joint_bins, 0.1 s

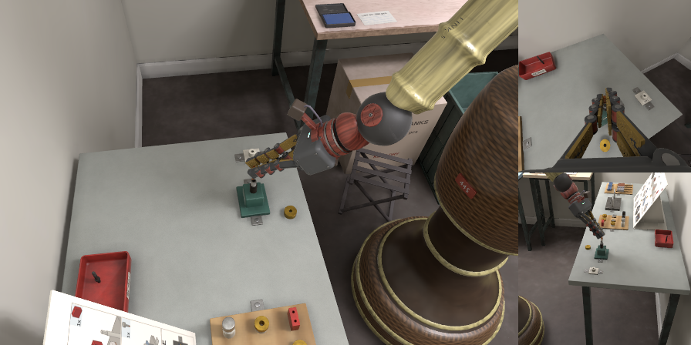R joints 1 -4 78 71 -98 24 -53, 676 -120 121, 57 -42 -71, -60 -80 -1, 5. Torso joints 254. Camera 869 345 748, -24 -57 -79, -94 34 4

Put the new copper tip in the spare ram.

128 128 130 127 127 128 129 0 128
